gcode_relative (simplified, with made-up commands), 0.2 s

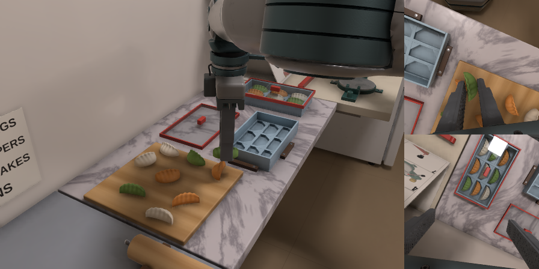R 611 -409 225, 0 0 -100, 0 100 0, 128. L 606 36 74, -1 4 -100, -20 98 4, 21. Camera 533 654 473, 17 -85 -50, -98 -20 0

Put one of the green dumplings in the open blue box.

T1 G91 G1 X-0.1 Y-0.3 Z-0.1
T2 G91 G1 X-22.0 Y-35.6 Z1.0 A1.3 B0.7 C13.2 S20.1
